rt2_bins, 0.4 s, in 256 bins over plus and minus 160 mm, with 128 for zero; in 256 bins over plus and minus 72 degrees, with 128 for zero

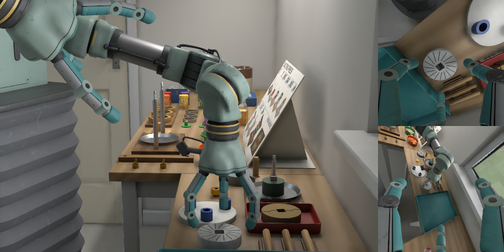R 455 -128 1199, 27 82 -51, 96 -27 8, 142, tips 0 -82 147, 71 41 147, -71 41 147. L 510 134 893, 0 0 -100, -37 93 0, 99, tips 0 58 146, 50 -29 146, -50 -29 147. Base. Camera 881 -715 1277, -45 87 -22, 89 46 -1

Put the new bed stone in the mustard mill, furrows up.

0 128 128 128 128 128 128 0 128 128 128 128 128 128 128 128 128 128 127 127 128 128 129 75 128 128 128 128 128 128 128 128 128 128 128 128
